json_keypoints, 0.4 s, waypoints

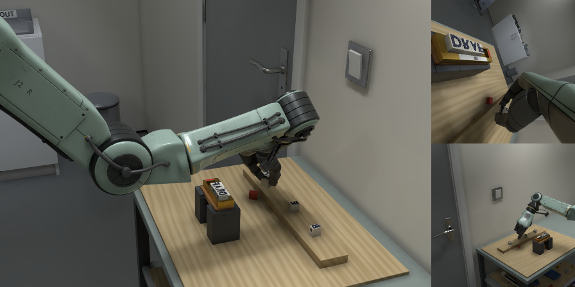R 705 159 80, 39 18 -90, -35 93 3, 6, tips 20 38 148, 21 72 150, 8 53 77, -13 50 68. Base. Camera 151 -805 676, 37 83 -42, 91 -40 1
{"arm": {"points": [658.1, 137.8, 188.2, 709.4, 147.0, 79.3, 700.3, 171.0, 80.1], "thumb": [19.7, 37.7, 148.0], "index": [21.2, 72.2, 149.7], "middle": [8.4, 52.9, 76.6], "ring": [-13.4, 50.4, 68.3]}, "base": [0.0, 0.0, 0.000]}

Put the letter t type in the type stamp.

{"arm": {"points": [625.9, 148.7, 206.7, 677.1, 145.6, 97.8, 677.6, 165.6, 99.3], "thumb": [20.7, 46.4, 145.8], "index": [23.2, 63.7, 146.6], "middle": [8.4, 54.4, 76.0], "ring": [-13.3, 52.0, 67.6]}, "base": [-0.2, 0.0, 0.000]}
